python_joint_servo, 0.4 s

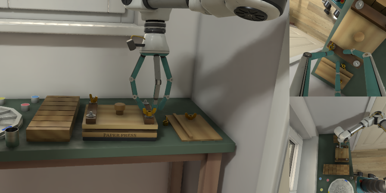R joints 35 68 -50 118 73 -95 33, 411 -388 79, -17 -3 -98, 97 19 -18, 40, tips 0 -23 198, 24 14 200, -24 14 199. Torso joints 403. Base. Camera -451 -381 380, 95 2 -30, 4 -100 5
arm.servo_j([0.618, 1.185, -0.880, 2.057, 1.274, -1.666, 0.571])
arm.gripper.move(0.040)
arm.move_thumb(0.000, -0.023, 0.198)
arm.move_index(0.024, 0.014, 0.200)
arm.move_middle(-0.024, 0.014, 0.199)
torso.move(0.403)
base.move(0.000, 0.000, 0.000)

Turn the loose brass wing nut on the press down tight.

arm.servo_j([0.590, 1.189, -0.888, 2.150, 1.258, -1.668, 0.657])
arm.gripper.move(0.044)
arm.move_thumb(0.000, -0.029, 0.200)
